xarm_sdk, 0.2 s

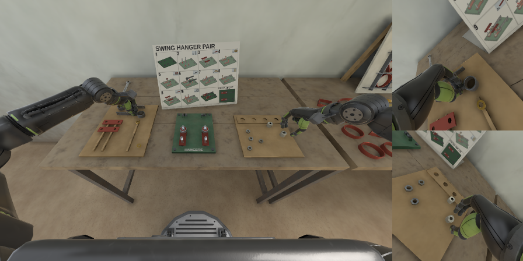R 456 -392 44, 0 -1 -100, 97 25 0, 32, tips 15 24 124, 24 70 125, 7 71 125, -10 40 66, -21 39 60. L 588 313 19, 0 0 -100, -100 1 0, 0, tips 15 -41 124, 24 -53 125, 7 -54 125, -9 -40 60, -20 -39 54. Base. Head 0 50. Camera 99 -1 464, 64 0 -77, 0 -100 0
right.set_servo_cartesian([456.0, -391.7, 44.2, -179.8, 0.5, 104.4])
right.set_gripper_position(280)
right.move_thumb(15.1, 23.8, 124.0)
right.move_index(23.6, 70.2, 125.1)
right.move_middle(6.6, 70.6, 125.1)
right.move_ring(-9.8, 40.4, 65.9)
right.move_little(-21.2, 38.9, 59.5)
left.set_servo_cartesian([587.9, 312.6, 19.3, 180.0, 0.1, -90.5])
left.set_gripper_position(0)
left.move_thumb(14.8, -41.4, 123.9)
left.move_index(23.7, -53.3, 125.3)
left.move_middle(7.3, -54.3, 124.6)
left.move_ring(-9.4, -40.0, 60.3)
left.move_little(-20.4, -39.1, 54.5)
base.move(0.0, 0.0, 0.0)
head.move(0.0, 49.9)

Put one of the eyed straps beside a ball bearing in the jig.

right.set_servo_cartesian([455.9, -391.7, 44.3, -179.8, 0.6, 104.4])
right.set_gripper_position(284)
right.move_thumb(15.3, 23.5, 124.0)
right.move_index(23.3, 70.7, 125.0)
right.move_middle(6.6, 70.5, 125.8)
right.move_ring(-9.9, 39.9, 65.6)
right.move_little(-21.1, 38.8, 59.2)
left.set_servo_cartesian([587.9, 313.0, 29.3, 180.0, 0.1, -90.5])
left.move_thumb(21.0, -82.4, 98.4)
left.move_index(18.5, -33.1, 114.8)
left.move_middle(4.2, -35.9, 112.6)
left.move_ring(-9.5, -40.2, 58.8)
left.move_little(-20.5, -39.1, 53.1)
base.move(-0.1, 0.1, 0.0)
